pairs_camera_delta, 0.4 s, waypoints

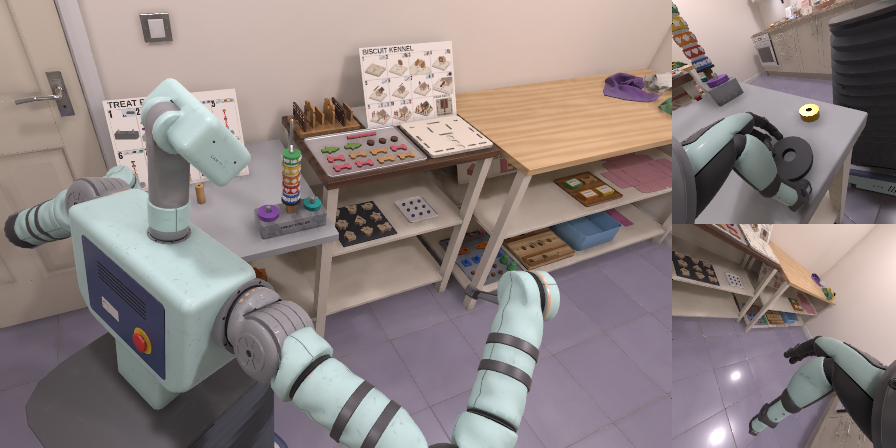R 327 190 851, -8 75 65, 62 -47 62, 81, tips 13 -10 103, 18 89 104, 3 90 105. L -526 56 1302, -6 97 24, -100 -5 -6, 43, tips 14 -1 99, 13 -76 99, 5 -37 63. Base. Camera 942, 8 -75 -65

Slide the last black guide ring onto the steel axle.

R: position x=+0 y=+0 z=+0 thumb thumb_x=+0 thumb_y=+0 thumb_z=+0 index index_x=+0 index_y=+0 index_z=+0 | L: position x=+0 y=+6 z=+1 rotation rx=+0.0 ry=+0.2 rz=-0.5 grip=-8 thumb thumb_x=-1 thumb_y=-9 thumb_z=-4 index index_x=+0 index_y=+8 index_z=-4 middle middle_x=+0 middle_y=+0 middle_z=-1 | base forward=+0 left=+0 turn_left=+0.0
